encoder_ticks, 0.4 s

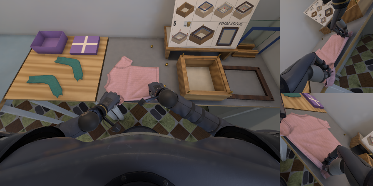R joints 9 31 -54 128 -2 -81 48, 366 -70 804, 0 0 -100, 97 24 0, 0, tips 14 39 125, 20 51 126, 4 50 126, -13 47 121, -28 49 109. L joints -10 50 -51 139 -20 -57 48, 317 127 821, 26 -1 -97, -86 45 -24, 0, tips 15 -38 125, 22 -50 126, 5 -46 125, -12 -47 122, -28 -49 109. Torso joints 720. Base. Head 0 66. Camera 110 0 1408, 41 0 -91, 0 -100 0
2150,2395,1429,3500,2027,1126,2596,0,14,39,125,20,51,126,4,50,126,-13,47,121,-28,49,109,1936,2613,1470,3629,1821,1397,2589,0,15,-38,125,22,-50,126,5,-46,125,-12,-47,122,-28,-49,109,720,0,0,2048,2047,2798

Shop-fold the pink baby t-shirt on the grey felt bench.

2164,2393,1439,3499,2067,1113,2585,0,17,56,119,20,41,122,5,45,123,-13,47,121,-28,49,109,1974,2616,1475,3649,1901,1356,2564,0,17,-56,118,20,-38,121,4,-43,123,-12,-48,122,-28,-49,109,720,0,0,2048,2048,2798
